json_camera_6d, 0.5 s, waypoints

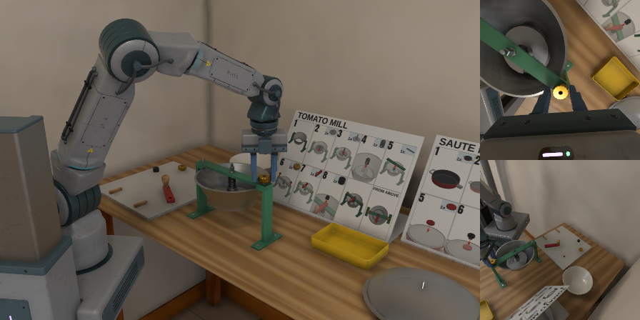R 61 42 1193, 1 93 36, 100 -2 2, 37. Camera 656, 0 -93 -36
{"arm": {"position": [0.061, 0.042, 1.193], "rotation": [-0.027, -0.364, 0.931, 1.000, -0.020, 0.021], "gripper": 0.037}}

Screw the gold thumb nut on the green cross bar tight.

{"arm": {"position": [0.061, 0.042, 1.192], "rotation": [-0.939, -0.125, 0.320, 0.344, -0.348, 0.872], "gripper": 0.037}}
